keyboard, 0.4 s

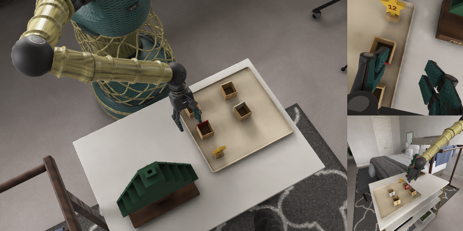R -26 1378 597, 19 90 -40, -91 0 -42, 66. Base. Camera 1491, -6 91 41, 100 6 0

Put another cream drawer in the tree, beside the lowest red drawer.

> d53 f5 w76 e1
